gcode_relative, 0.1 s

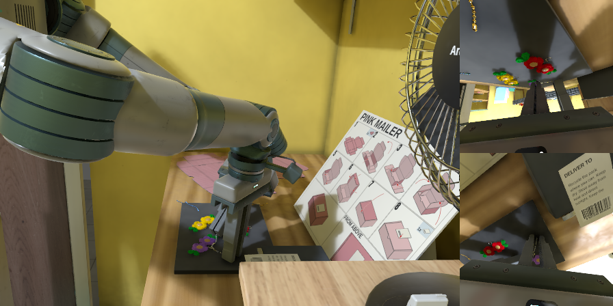R 594 -48 24, -10 5 -99, -40 -92 0, 14. L 552 16 34, -33 -74 -58, 92 -40 0, 2. Base. Camera 677 -667 416, -15 94 -30, 98 17 5

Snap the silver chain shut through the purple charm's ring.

T1 G91 G1 X-0.6 Y0.4 Z-0.7
T2 G91 G1 X0.0 Y0.0 Z0.0 A0.0 B0.0 C0.0 S0.5
